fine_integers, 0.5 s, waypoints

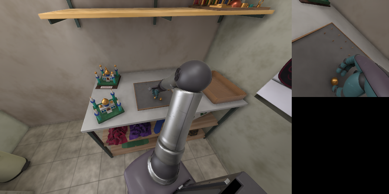R 520 -253 863, 0 0 -100, 98 -20 0, 31, tips 15 24 124, 24 70 125, 6 70 125, -10 40 66, -21 39 59. Base. Camera 13 114 1466, 62 -33 -71, -47 -88 0
51998,-25266,86344,24299,19909,-28,3140,1538,2370,12404,2386,7046,12517,581,6975,12472,-976,3992,6580,-2122,3874,5933,0,0,0

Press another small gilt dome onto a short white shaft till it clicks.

52027,-25313,84734,24308,19909,-14,3140,1557,2327,12410,2388,7072,12512,580,6974,12471,-989,3989,6502,-2092,3890,5859,-4,18,0
